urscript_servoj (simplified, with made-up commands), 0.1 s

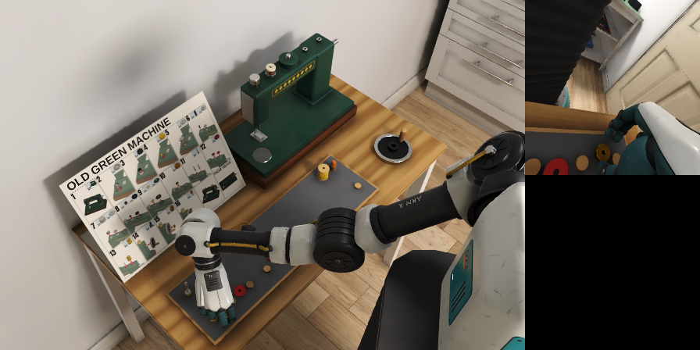R joints 39 -6 42 30 -98 -115, 468 -81 41, -2 3 -100, -49 87 4, 33, tips 15 23 124, 24 71 125, 7 71 125, -10 40 66, -21 39 59. Torso joints 427. Base. Camera 261 391 1222, 15 -59 -80, -97 -24 0
servoj([0.6843, -0.1094, 0.7393, 0.5300, -1.7169, -2.0001])
rq_move(167)
set_thumb([0.015, 0.023, 0.124])
set_index([0.024, 0.071, 0.125])
set_middle([0.007, 0.071, 0.125])
set_ring([-0.010, 0.040, 0.066])
set_little([-0.021, 0.039, 0.059])
set_torso([0.427])
set_base([0.000, 0.000, 0.0000])

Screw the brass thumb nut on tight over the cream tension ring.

servoj([0.7287, -0.1050, 0.6176, 0.5317, -1.6491, -2.0406])
set_index([0.024, 0.072, 0.125])
set_ring([-0.010, 0.040, 0.065])
set_base([0.000, 0.000, -0.0004])
